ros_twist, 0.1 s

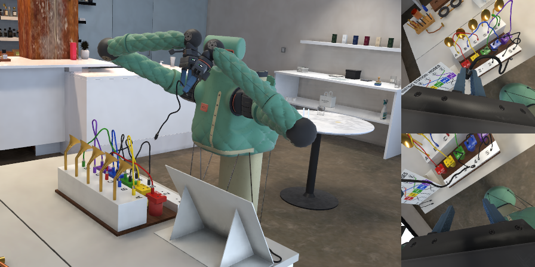R 455 138 507, 21 9 -97, -32 -93 -16, 66. L 579 288 509, 58 -12 -80, -63 -69 -35, 12. Base. Camera 1754 1642 780, -66 -71 -25, -74 67 6

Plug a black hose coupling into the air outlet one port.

right_twist: {linear: {x: 0.010, y: -0.001, z: 0.000}, angular: {x: -0.02, y: 0.17, z: -0.21}}
right_gripper: {position: 0.066}
left_twist: {linear: {x: 0.000, y: 0.000, z: 0.000}, angular: {x: 0.00, y: 0.00, z: 0.00}}
left_gripper: {position: 0.000}
cmd_vel: {linear: {x: 0.000, y: 0.000}, angular: {z: 0.00}}
